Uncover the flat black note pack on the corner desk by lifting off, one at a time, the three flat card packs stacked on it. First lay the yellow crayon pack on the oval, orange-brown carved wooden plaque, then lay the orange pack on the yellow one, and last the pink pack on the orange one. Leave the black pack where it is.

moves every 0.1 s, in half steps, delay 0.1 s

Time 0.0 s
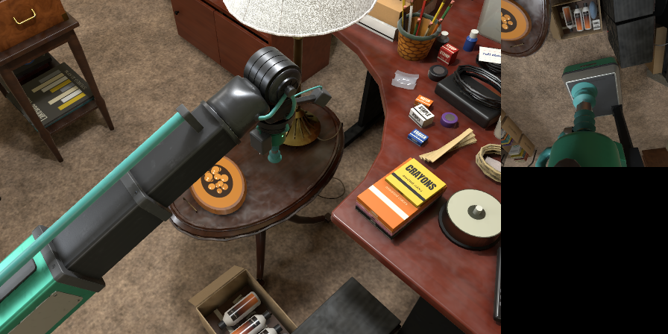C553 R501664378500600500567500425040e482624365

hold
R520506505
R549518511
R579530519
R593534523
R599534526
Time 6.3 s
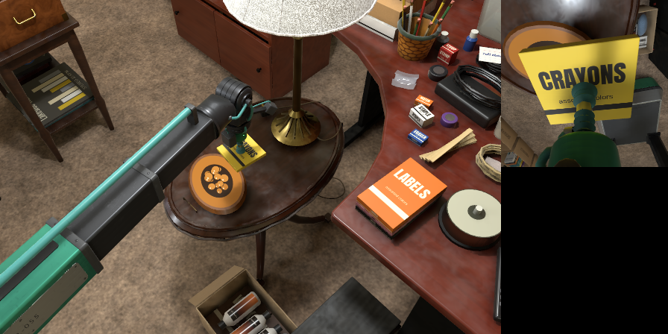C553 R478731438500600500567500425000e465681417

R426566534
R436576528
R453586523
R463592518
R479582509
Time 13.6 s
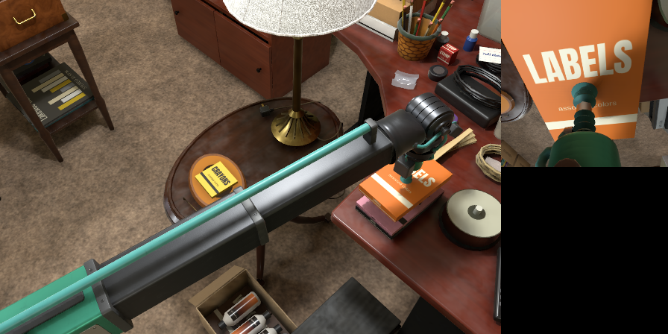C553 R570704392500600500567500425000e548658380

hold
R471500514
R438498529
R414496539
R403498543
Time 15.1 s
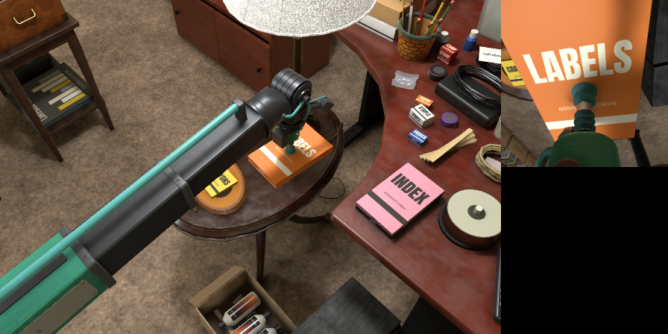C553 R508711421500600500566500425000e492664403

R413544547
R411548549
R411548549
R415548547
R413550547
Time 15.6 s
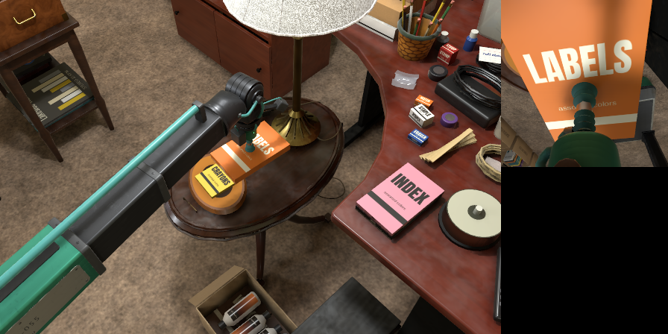C553 R484724434500600500567500425000e471675413

R415552545
R421562542
R432570538
R446584531
R461592522
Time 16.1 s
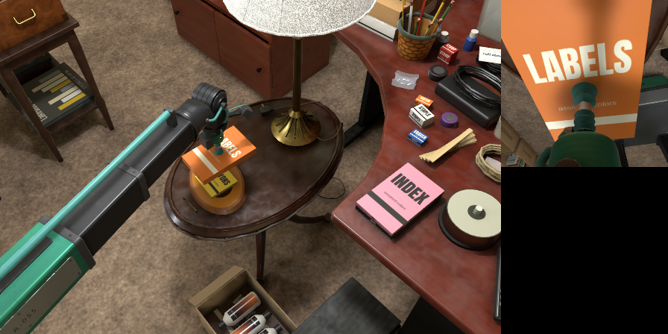C553 R463741445500600500566500425000e452689423

R479582511
R488568505
R496540502
hold
hold
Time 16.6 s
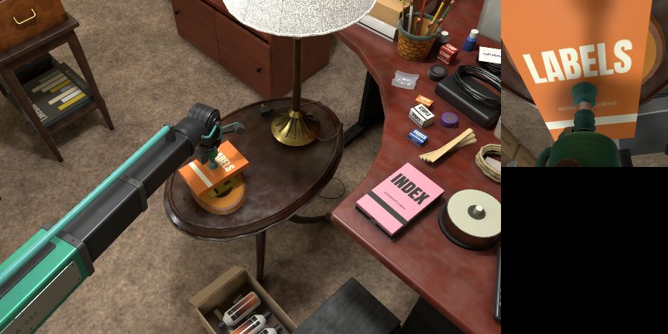C553 R459758447500600500566500425000e446706426

hold
R500520500
R500540500
R500542500
R500534500
R500524500
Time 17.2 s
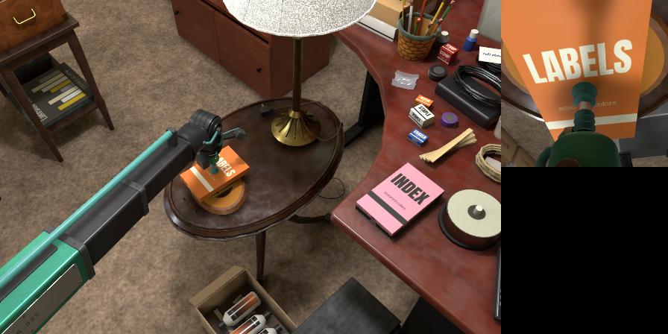C553 R459764447500600500567500425000e447711426

R500514500500500500530
R500508500
hold
hold
hold
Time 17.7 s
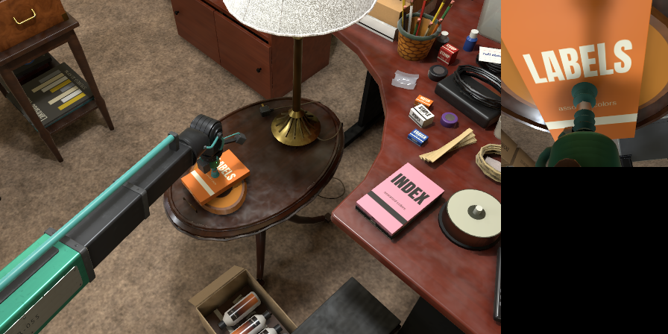C553 R459768447500600500567500425040e447715426

hold
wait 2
R500496500
R502486500
R504460498
R508432494
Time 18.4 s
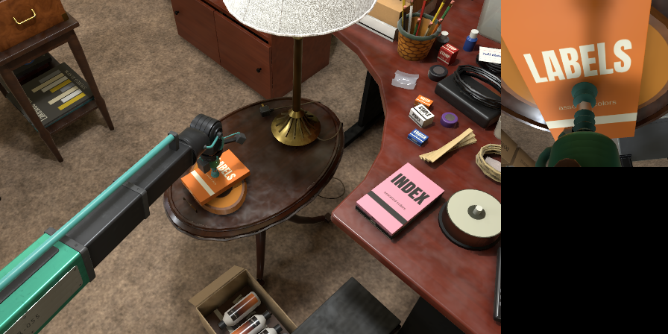C553 R459767447500600500567500425040e447714426

R521412487
R535404482
R552408473
R566420464
R577430458
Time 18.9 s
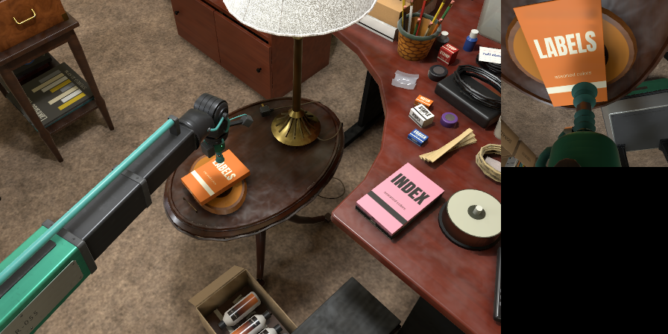C553 R466745443500600500567500425040e453694422

R583438455
R587444453
R585446453
R587444453
R587444453
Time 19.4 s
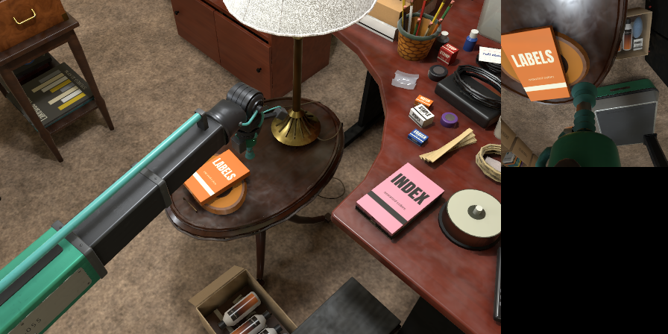C553 R488728431500600500567500425040e473680412

R587448453
R591450451
R593456451
R595460453
R593470453
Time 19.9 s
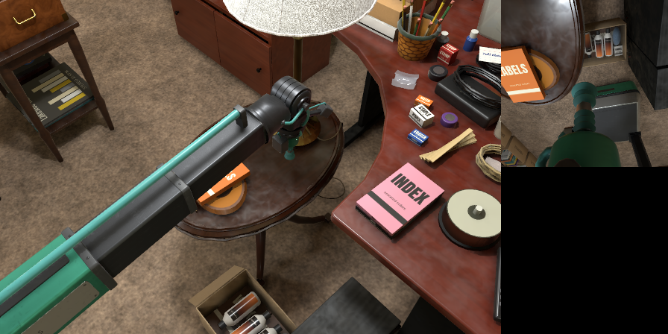C553 R513714418500600500567500425040e495667401

R597476453
R599480452
R601486452
R601492452
R605498454
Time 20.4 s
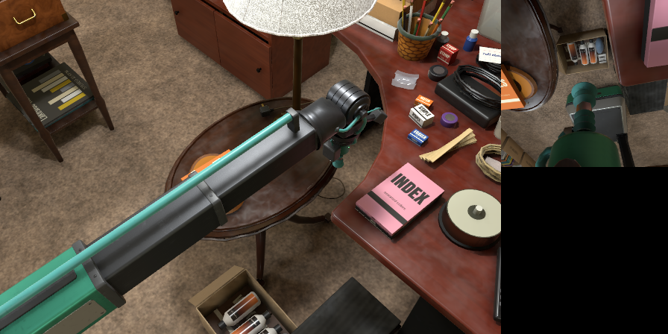C553 R539708406500600500567500425040e519662391

R601502456
R597504455
R584502461
R566500472
R537500484
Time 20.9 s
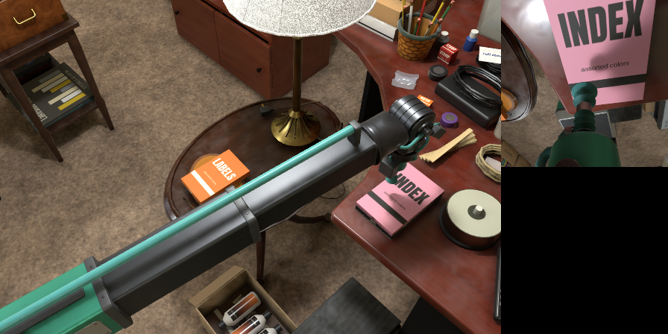C553 R565708394500600500567500425040e544662382

R510500495
hold
hold
R500526500
R500552500500500500460
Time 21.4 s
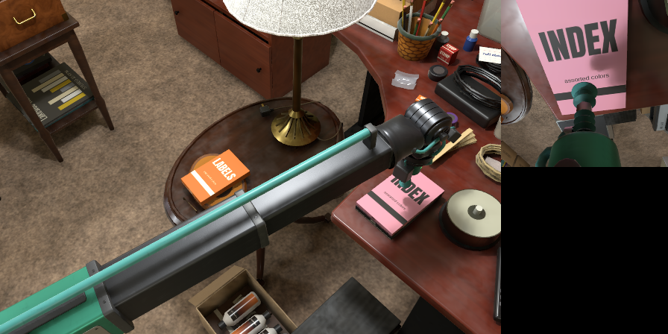C553 R570708392500600500567500425040e548662380

R500558500
R500548500
R500532500
R500520500
R500510500
